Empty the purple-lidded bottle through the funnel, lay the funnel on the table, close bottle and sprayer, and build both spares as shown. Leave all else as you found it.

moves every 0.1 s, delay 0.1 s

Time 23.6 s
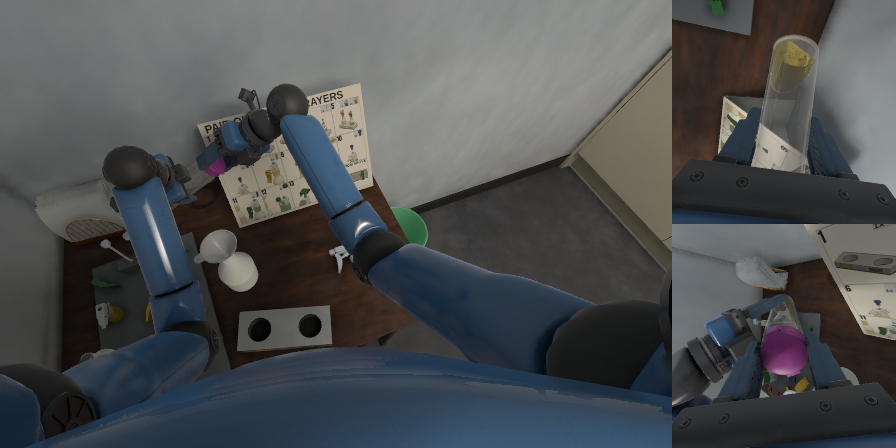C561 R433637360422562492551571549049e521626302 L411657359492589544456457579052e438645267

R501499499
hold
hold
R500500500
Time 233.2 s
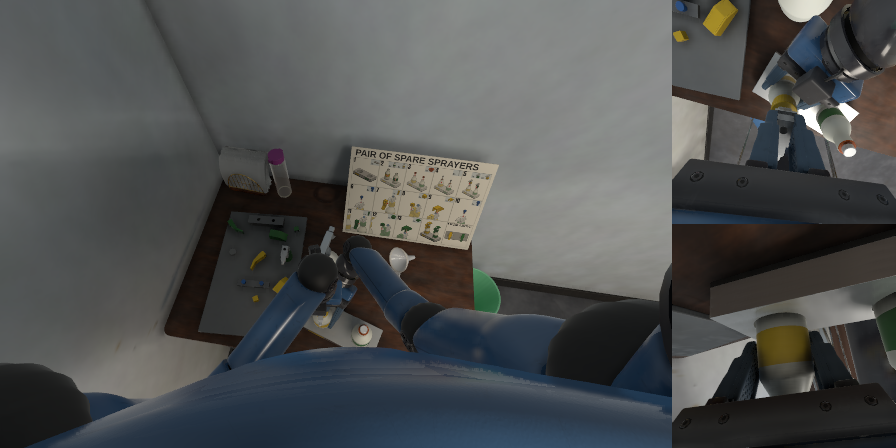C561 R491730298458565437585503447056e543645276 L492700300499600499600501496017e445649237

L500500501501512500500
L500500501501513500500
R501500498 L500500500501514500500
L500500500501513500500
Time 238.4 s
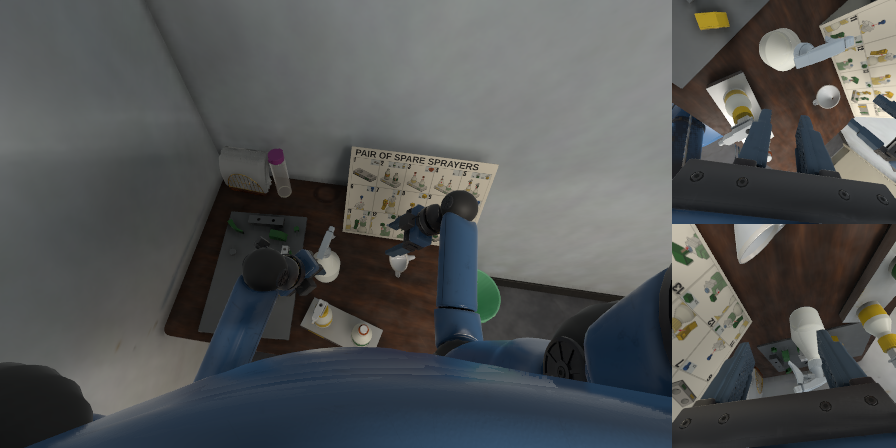C561 R544693348457589514468500405072e556649262 L488679316533588532564453561030e441648225

R544467530498535491500 L488494526498465477500
R538470526497532492500 L487495528497465475500
R529477519497526494500 L486496529497466475500
R519484512498517496500 L485496529497467474500
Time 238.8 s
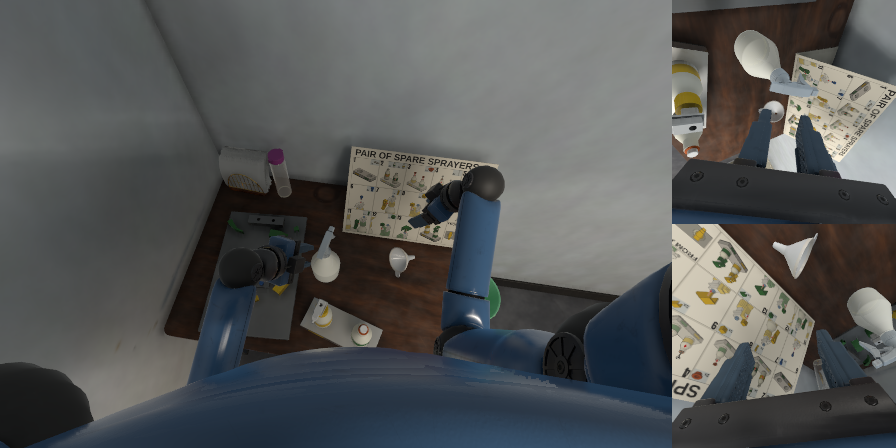C561 R559681359475593526431502428072e557648267 L483677327542578547512444582030e443647223

R510491506499509498500 L484496529496468473500
R504497502 L483497529496468472500
L483497530496470470500
L483496530497472469500
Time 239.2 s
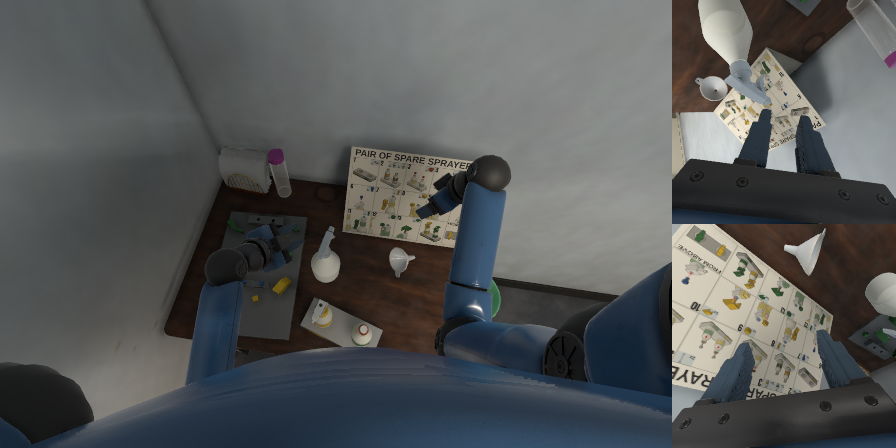C561 R563678361481594528423503436072e558647270 L476676340544562565450457575030e446647222

L484495528497475470500
L486496524497480472500
L489497518498486478500
L493497511498491485500
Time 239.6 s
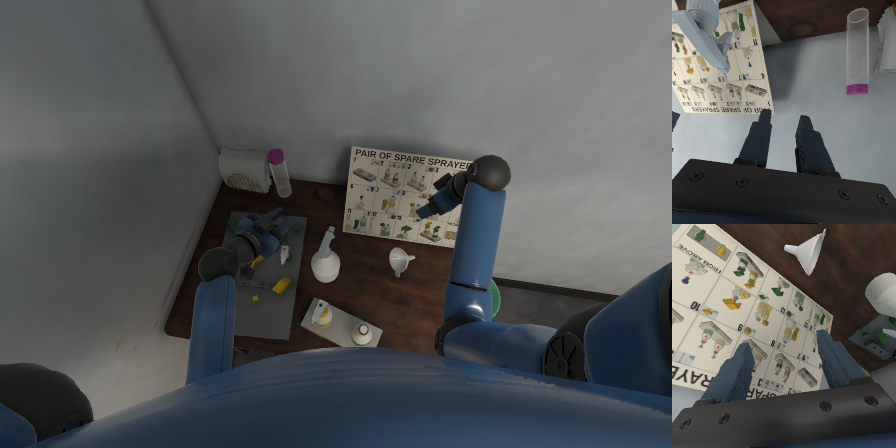C561 R563678361481594528423503436072e558647270 L469674352544545578414494551030e448648226

L497498505499495492500
hold
L500500500
hold
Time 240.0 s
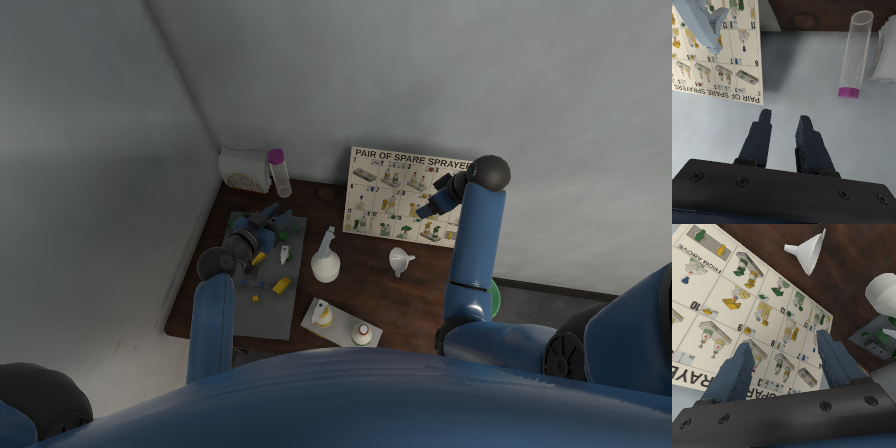C561 R563678361481594528423503436072e558647270 L468674354543542580412500547030e448648227

hold
B499502496
B496508485
B493515471
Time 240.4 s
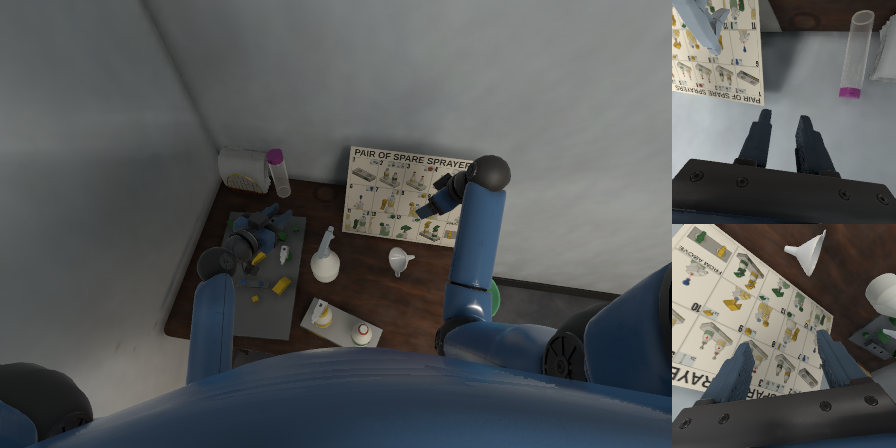C562 R562678361481594527423503436072e558647269 L467674353543543580412500548030e447648226

B490523458
B487529446
B485534437
B484536432
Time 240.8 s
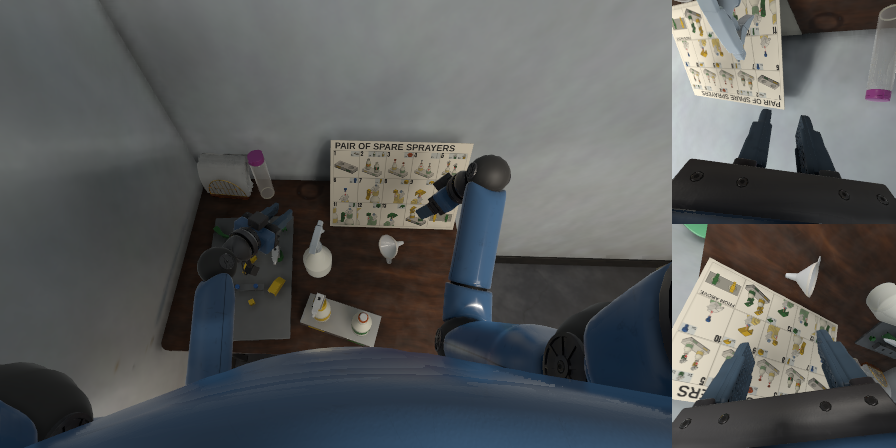C562 R563678361481594528423503436072e558647273 L467674354543542580412500548030e449648227

B484538429
R500500501 B484538429
B485536432
B486532439
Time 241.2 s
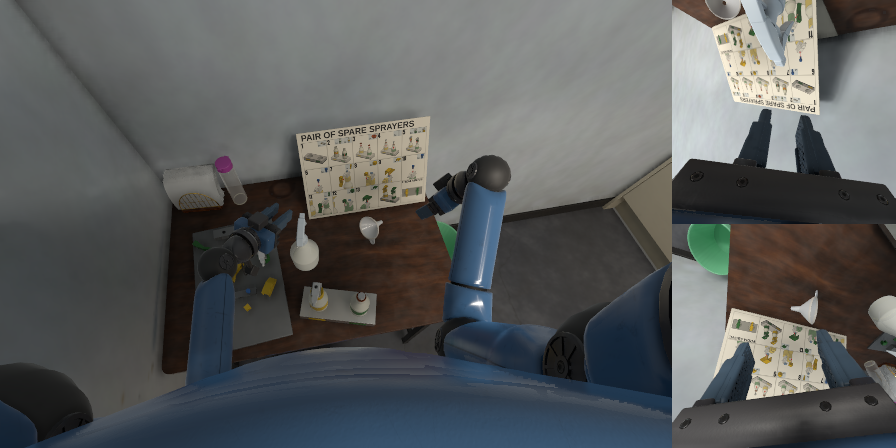C561 R563678361481594528423503436072e559647273 L468674354543542580412500548030e450648227

B488527449
B491521461
B494513474
B497505488
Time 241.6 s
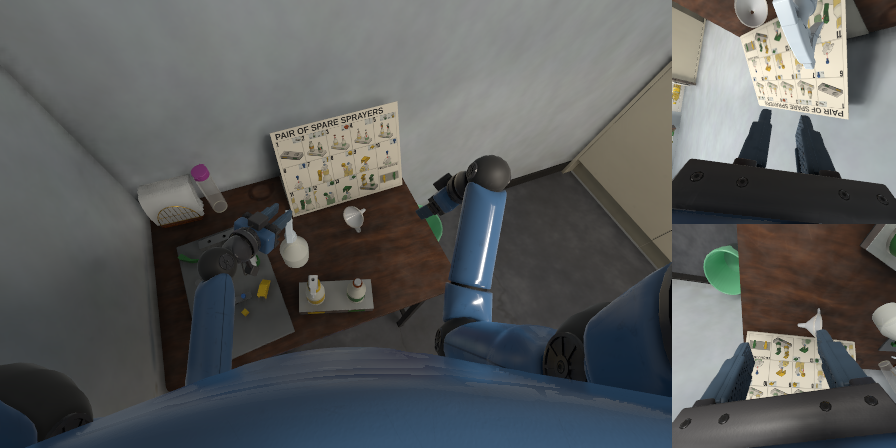C561 R563677361481594528423503436072e559647272 L468674354543542580412500548030e450648228

hold
hold
hold
hold
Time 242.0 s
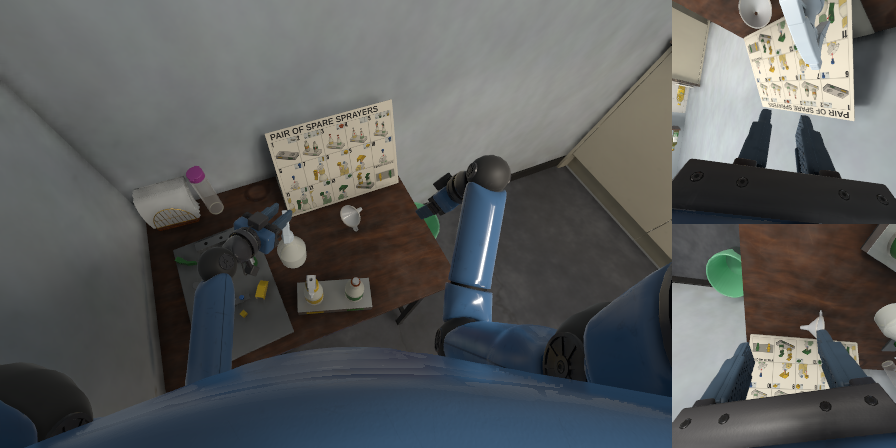C562 R562678361481594528423503436072e558647270 L467674353543543580412500548030e447648227

hold
hold
hold
hold
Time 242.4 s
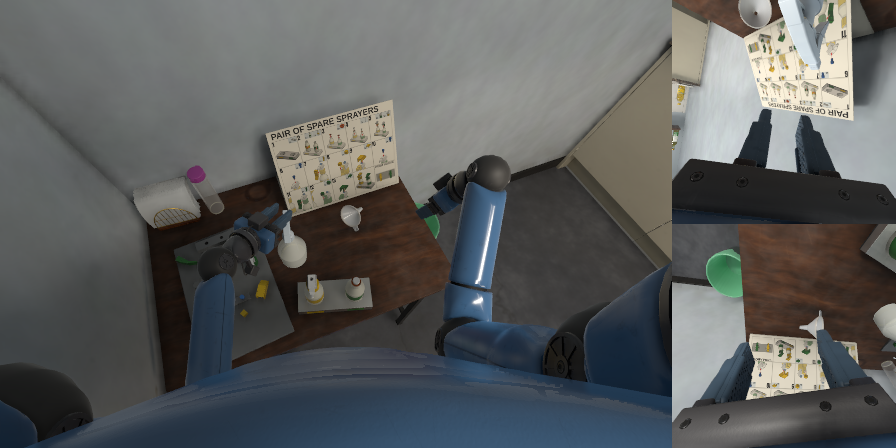C561 R563678361481594528423503436072e559647271 L468674354543542580412500548030e449648228

hold
R498502494500497503505 L496505500496498500500
R495505486501492506508 L489511499491496499505
R491509475503486510500 L480520498484493498500
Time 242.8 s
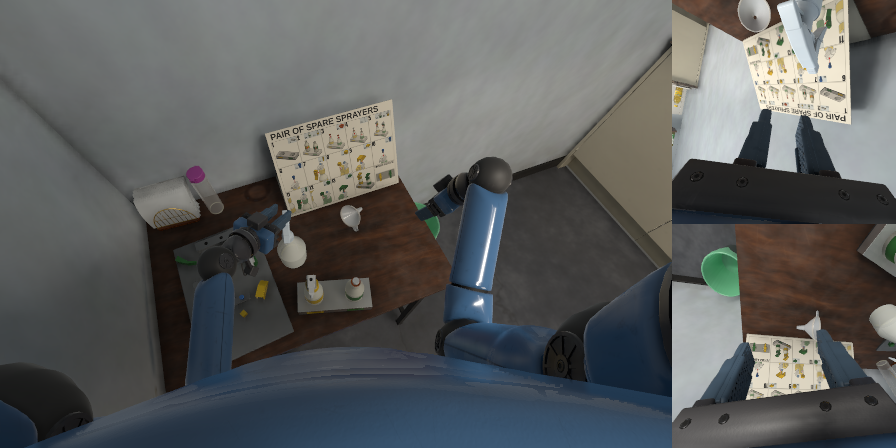C562 R562678359477593527425501433072e558647269 L466675353542546579411502546030e448648227

R488513465504482515515 L472529498477489498503
R485516456506478518500 L465536497471485499500
R482517450508475520506 L462540496467482500500
R480517448510476520500 L462541494466479501500
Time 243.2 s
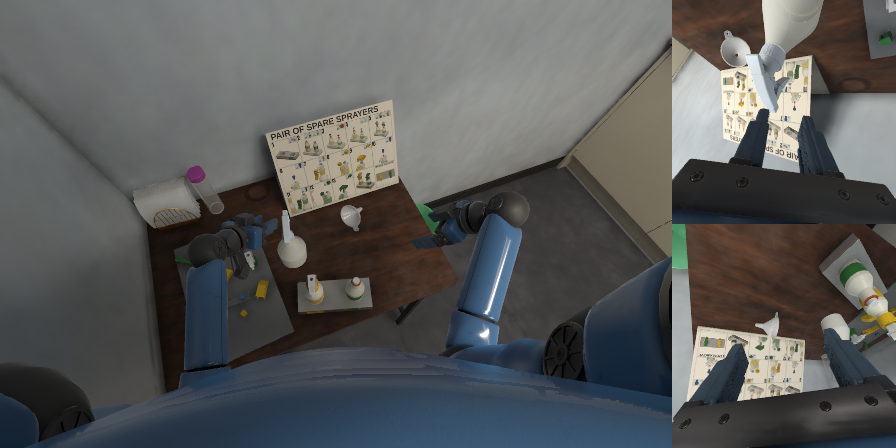C561 R557684343449583523449492414092e557649259 L453689353530571564405519525034e448649235

R480515450511479519500 L464539492466478502500
R481513454510483516500 L468536489467478504500
R483511460508486513500 L474534488469478506500
R487508472506490509500 L482530489474480507500
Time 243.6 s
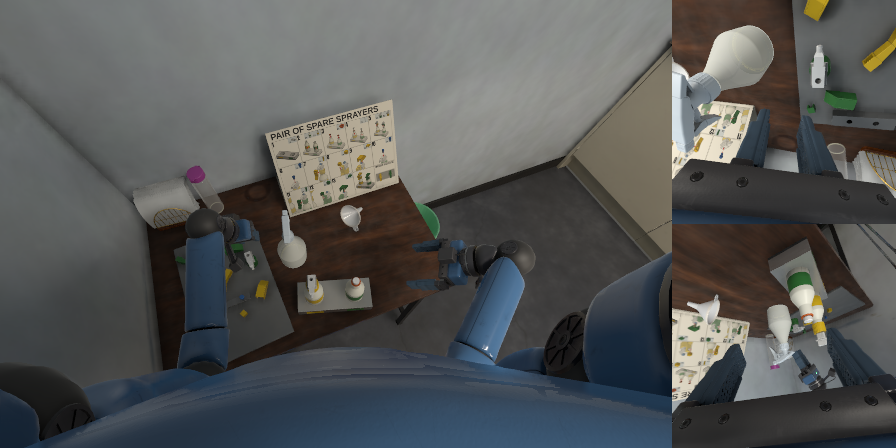C561 R548691321423562515478497402093e551649246 L439706348512595528403518483033e445648251

R492505483504494505500 L488525492479483506504
R497502492 L493517495485488505500
R500500497500499501500 L497510497491493504500
L499505498496497502500
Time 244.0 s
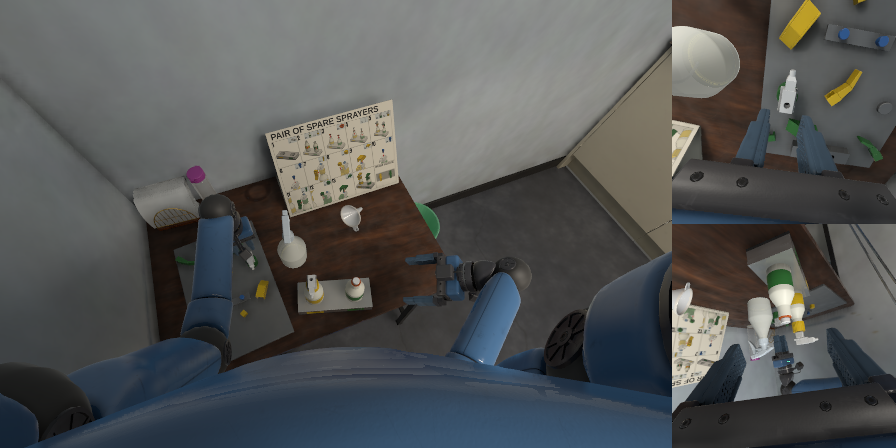C561 R545693315418556512486500401093e548648243 L434716345500600501410501457037e444645266

R500500500 L500501499499499500497
hold
hold
hold
